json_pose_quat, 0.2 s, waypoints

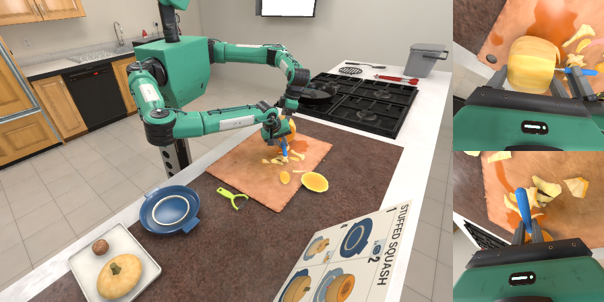R 679 -88 72, 24 44 -87, -82 -38 -42, 15. L 636 24 116, -19 -8 -98, 41 -91 0, 85. Base. Camera 905 -860 618, -45 67 -59, 85 52 -6
{"right": {"position": [0.679, -0.088, 0.072], "rotation": [0.258, -0.830, 0.494, 0.008], "gripper": 0.015}, "left": {"position": [0.636, 0.024, 0.116], "rotation": [0.021, 0.972, 0.211, -0.101], "gripper": 0.085}, "base": [0.000, 0.000, 0.000]}

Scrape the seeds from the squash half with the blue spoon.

{"right": {"position": [0.671, -0.092, 0.078], "rotation": [0.203, -0.834, 0.511, 0.042], "gripper": 0.000}, "left": {"position": [0.627, 0.021, 0.117], "rotation": [0.010, 0.976, 0.210, -0.052], "gripper": 0.060}}
